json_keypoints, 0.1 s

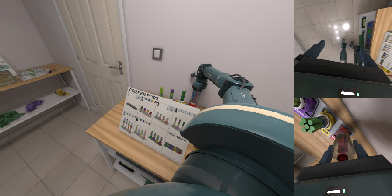R 318 -753 143, -1 0 -100, -11 -99 0, 62. L 472 236 385, 0 0 -100, 0 -100 0, 110. Base. Head -41 36. Camera 95 -57 569, 61 -53 -58, -66 -75 0
{"right": {"points": [319.1, -753.5, 263.0, 322.4, -712.7, 143.0, 313.5, -793.9, 143.0]}, "left": {"points": [472.3, 236.3, 505.0, 472.3, 171.2, 385.0, 472.3, 301.2, 385.0]}, "base": [0.0, 0.0, 0.000], "head": [-0.716, 0.625]}

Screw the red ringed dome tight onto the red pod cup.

{"right": {"points": [319.0, -753.5, 262.0, 328.5, -708.3, 141.8, 308.7, -799.6, 142.2]}, "left": {"points": [472.5, 235.9, 505.0, 472.5, 170.9, 385.0, 472.5, 300.9, 385.0]}, "base": [-0.1, -0.1, 0.000], "head": [-0.718, 0.625]}
